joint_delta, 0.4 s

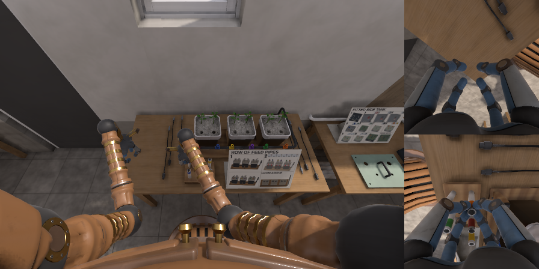R joints -69 16 44 81 -11 -93 70, 537 83 142, 1 0 -100, 71 -70 0, 14, tips 0 -16 178, 17 0 178, 0 17 178, -17 0 178. L joints 24 7 -2 97 0 -104 68, 548 437 197, 0 0 -100, 0 -100 0, 40, tips 0 30 179, 30 0 179, 0 -30 179, -30 0 179. Torso joints 617. Base. Head 0 57. Camera 104 3 1116, 54 0 -84, 0 -100 0

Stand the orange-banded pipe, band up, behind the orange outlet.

R500498499508501492500487t500527481i461500470m500461470r539500470 L500500500502500499500501t500500500i500500500m500500500r500500500 B500500500
